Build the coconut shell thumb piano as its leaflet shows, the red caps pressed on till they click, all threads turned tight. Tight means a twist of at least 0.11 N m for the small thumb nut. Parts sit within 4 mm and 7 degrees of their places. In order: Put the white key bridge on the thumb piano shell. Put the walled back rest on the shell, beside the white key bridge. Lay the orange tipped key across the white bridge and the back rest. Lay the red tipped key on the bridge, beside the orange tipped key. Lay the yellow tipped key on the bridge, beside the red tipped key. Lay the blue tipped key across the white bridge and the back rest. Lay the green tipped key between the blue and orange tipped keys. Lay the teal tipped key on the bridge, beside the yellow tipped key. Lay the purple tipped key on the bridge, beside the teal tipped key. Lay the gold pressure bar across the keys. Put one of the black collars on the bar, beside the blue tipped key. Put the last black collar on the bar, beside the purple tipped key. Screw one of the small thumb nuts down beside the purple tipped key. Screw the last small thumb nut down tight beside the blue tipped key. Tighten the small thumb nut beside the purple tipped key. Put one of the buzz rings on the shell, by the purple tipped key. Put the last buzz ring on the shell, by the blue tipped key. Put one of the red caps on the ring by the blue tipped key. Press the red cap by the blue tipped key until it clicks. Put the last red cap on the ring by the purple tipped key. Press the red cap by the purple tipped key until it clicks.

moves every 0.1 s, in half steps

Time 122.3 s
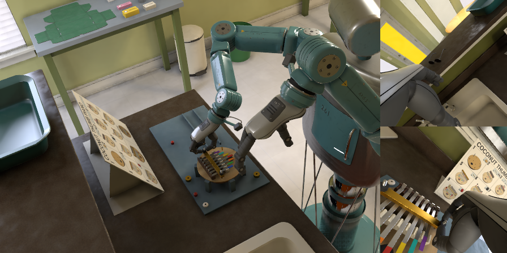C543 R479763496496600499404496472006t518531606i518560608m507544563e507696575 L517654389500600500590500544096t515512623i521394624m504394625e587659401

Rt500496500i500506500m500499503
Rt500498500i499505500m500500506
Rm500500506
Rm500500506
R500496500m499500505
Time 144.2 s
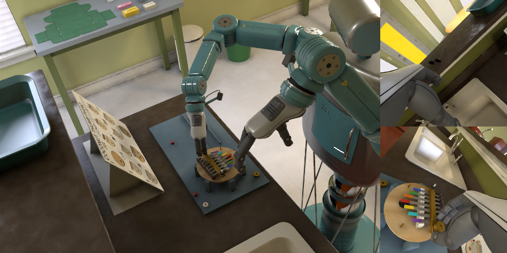C543 R479756495500600500497500400026t516526624i523567625m507567625e509696581 L517653389500600500590500544096t515512623i521394624m504394625e587659400

R497504501500400500500
R499500497500386500500
R501500498500380500500
R502500496500380500500
R501500498502380501500t500499500e499494356
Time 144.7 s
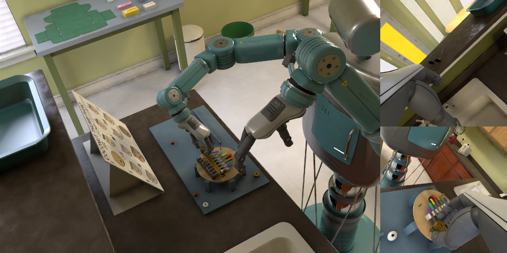C543 R478756495501600499582498443026t516526624i523567625m507568625e504704556 L517653389500600500590500544096t515512623i521394624m504394625e587659401

R501500498503386503500t500504500i500495500m500496500
R500496500503394503500
R500498500503414503500i500495500m500496500
R498498499503438503500t499498500i500495500m500496500e515484439
R497498501503474503500i500495500m500496500
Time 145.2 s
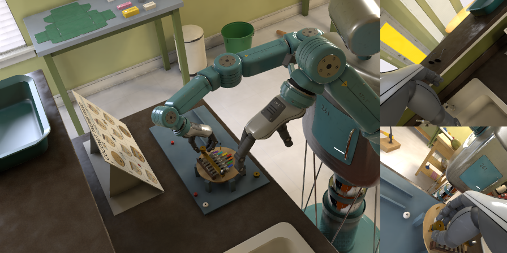C543 R479757494501600498597499523019t516528624i524561626m507563625e507702530 L517654389500600500590500544096t515512623i521394624m504394625e587659401

R497498501504512502500i500499500m500496500
R497500501502548501500m500496500e490494535
R497500501502574501500m500496500
R497500501501596503500i500498499m500501500
R497500501499612502500t501506499i499495499m500498499e483492631
